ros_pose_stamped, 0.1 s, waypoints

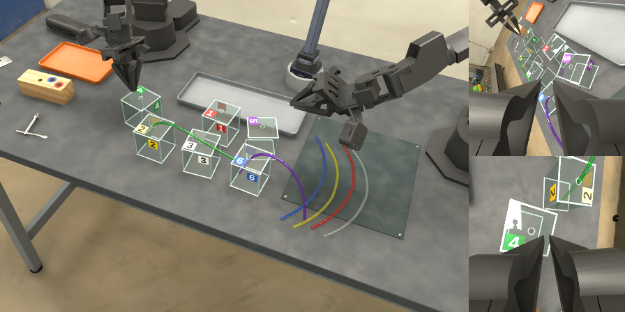R 374 -297 117, 29 28 -91, 92 18 35, 6. L 321 94 195, 11 -82 -57, -59 41 -69, 14. Camera 1035 319 826, -61 -31 -73, -49 87 3
right_pose: {position: {x: 0.3742, y: -0.2968, z: 0.1173}, orientation: {x: 0.608, y: 0.767, z: 0.206, w: 0.027}}
right_gripper: {position: 0.0060}
left_pose: {position: {x: 0.3212, y: 0.0943, z: 0.1947}, orientation: {x: 0.302, y: -0.833, z: 0.454, w: 0.100}}
left_gripper: {position: 0.0141}

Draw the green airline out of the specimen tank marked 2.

right_pose: {position: {x: 0.3875, y: -0.2677, z: 0.1254}, orientation: {x: 0.609, y: 0.779, z: 0.147, w: 0.000}}
right_gripper: {position: 0.0166}
left_pose: {position: {x: 0.3324, y: 0.0437, z: 0.1829}, orientation: {x: 0.078, y: -0.909, z: 0.408, w: -0.021}}
left_gripper: {position: 0.0084}
